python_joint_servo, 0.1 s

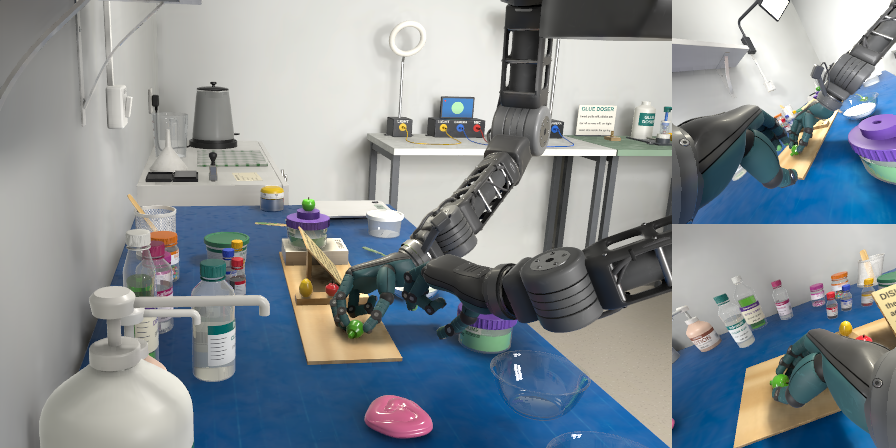R joints -8 10 -48 83 -61 -29 138, 394 57 27, 35 69 -63, 89 -45 0, 19, tips 15 29 124, 23 62 125, 6 64 125, -10 40 61. L joints -29 38 -14 102 122 -35 -101, 315 170 83, 23 -52 -82, -54 63 -55, 38, tips 15 -20 124, 24 -73 125, 6 -73 125, -10 -40 66. Torso joints 493. Base. Camera 584 1011 433, -15 -96 -25, -99 15 3
right.servo_j([-0.140, 0.167, -0.839, 1.455, -1.070, -0.513, 2.412])
right.gripper.move(0.019)
right.move_thumb(0.015, 0.029, 0.124)
right.move_index(0.023, 0.062, 0.125)
right.move_middle(0.006, 0.064, 0.125)
right.move_ring(-0.010, 0.040, 0.061)
left.servo_j([-0.511, 0.660, -0.246, 1.783, 2.121, -0.607, -1.770])
left.gripper.move(0.038)
left.move_thumb(0.015, -0.020, 0.124)
left.move_index(0.024, -0.073, 0.125)
left.move_middle(0.006, -0.073, 0.125)
left.move_ring(-0.010, -0.040, 0.066)
torso.move(0.493)
base.move(0.000, 0.000, 0.000)

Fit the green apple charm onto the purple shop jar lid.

right.gripper.move(0.004)
right.move_thumb(0.015, 0.041, 0.121)
right.move_index(0.023, 0.056, 0.124)
right.move_middle(0.006, 0.058, 0.123)
right.move_ring(-0.010, 0.041, 0.058)
left.move_ring(-0.010, -0.041, 0.065)
